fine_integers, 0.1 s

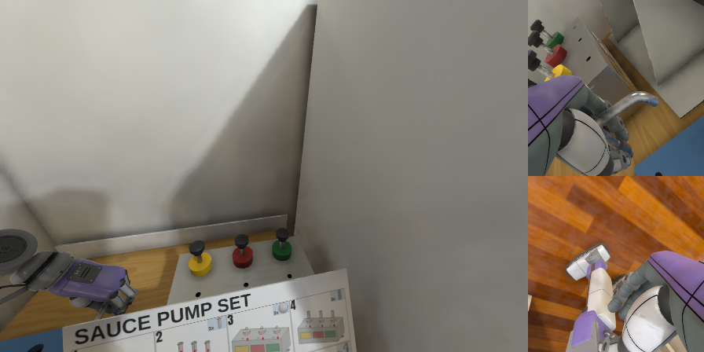R -29 -214 472, 75 43 -50, -60 12 -79, 30, tips 15 25 124, 21 69 125, 4 69 126, -12 70 122. L 333 385 890, 10 4 -99, -34 94 0, 8, tips 16 -35 123, 24 -59 126, 5 -56 125, -10 -41 58. Base. Camera 180 18 1330, 88 17 -45, 20 -98 0
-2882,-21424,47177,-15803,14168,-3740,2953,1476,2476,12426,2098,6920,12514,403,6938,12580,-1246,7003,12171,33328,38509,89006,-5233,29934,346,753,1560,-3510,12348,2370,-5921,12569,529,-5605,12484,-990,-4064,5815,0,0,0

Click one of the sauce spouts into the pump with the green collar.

-2865,-21423,47144,-15800,14171,-3736,2961,1460,2452,12430,2096,6907,12484,404,6940,12584,-1248,7035,12176,34534,35485,92205,-5231,29987,330,0,1839,-5875,11382,2153,-4461,12043,523,-4474,11912,-989,-4139,5659,3,-3,0
